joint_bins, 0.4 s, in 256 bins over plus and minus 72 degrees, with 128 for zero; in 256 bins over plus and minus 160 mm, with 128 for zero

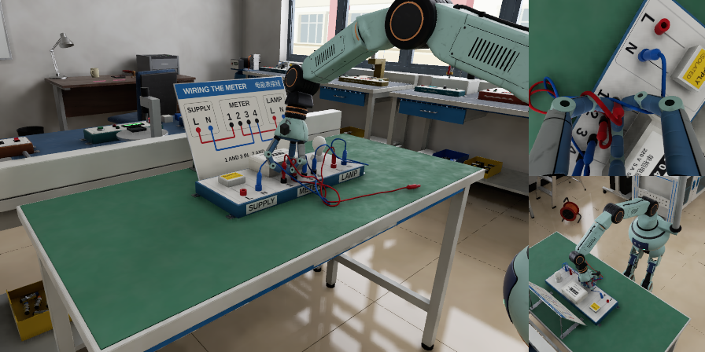R joints 10 56 57 20 65 -12, 625 -44 65, -3 29 -96, 99 -12 -7, 12, tips 0 -14 133, 14 7 134, -10 6 132. Torso joints 274. Base. Camera 27 742 423, 61 -71 -35, -76 -65 2

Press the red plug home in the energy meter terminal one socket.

127 127 129 126 127 129 17 128 128 128 129 129 129 128 128 128 128 128 128 128
